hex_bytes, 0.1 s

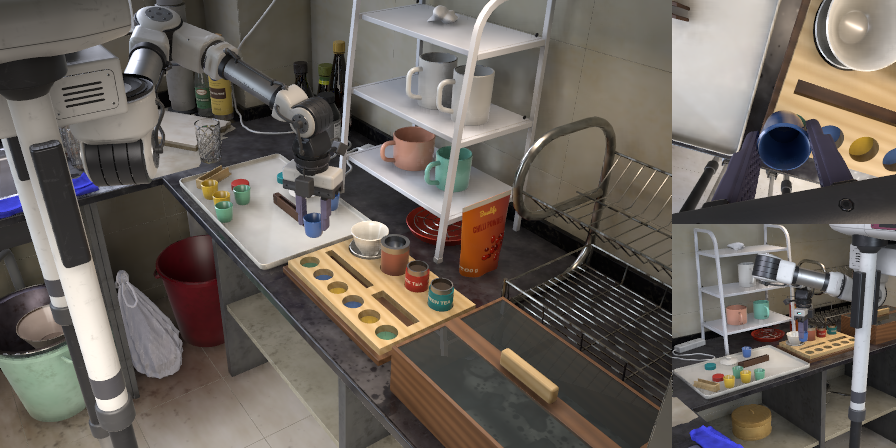R -51 672 1141, 0 100 1, 90 0 -43, 40. Base. Camera 784, 0 51 86, 100 1 0

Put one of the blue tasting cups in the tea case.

7408EA808800800800FD7800800800
